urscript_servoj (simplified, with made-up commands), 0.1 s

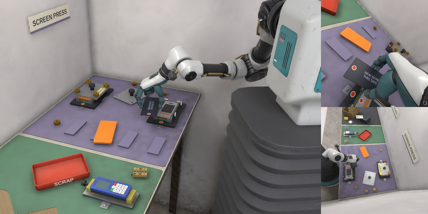R joints -17 39 125 17 -69 35, 375 -360 80, 0 0 -100, 98 -20 0, 58, tips 14 5 124, 24 78 126, 6 78 125, -10 43 56, -22 42 51. Torso joints 406. Base. Camera 463 701 687, -11 -86 -50, -99 10 4
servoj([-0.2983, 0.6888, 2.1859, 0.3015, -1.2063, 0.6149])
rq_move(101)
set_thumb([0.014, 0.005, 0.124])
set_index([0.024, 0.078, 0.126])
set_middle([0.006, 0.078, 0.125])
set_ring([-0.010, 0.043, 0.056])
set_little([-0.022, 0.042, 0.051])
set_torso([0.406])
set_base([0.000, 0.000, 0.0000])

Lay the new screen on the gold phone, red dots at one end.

servoj([-0.2968, 0.6881, 2.1847, 0.3014, -1.2075, 0.6134])
rq_move(141)
set_thumb([0.015, 0.018, 0.124])
set_index([0.023, 0.072, 0.125])
set_middle([0.006, 0.071, 0.124])
set_ring([-0.010, 0.042, 0.056])
set_little([-0.021, 0.041, 0.051])
set_base([0.001, 0.004, -0.0987])
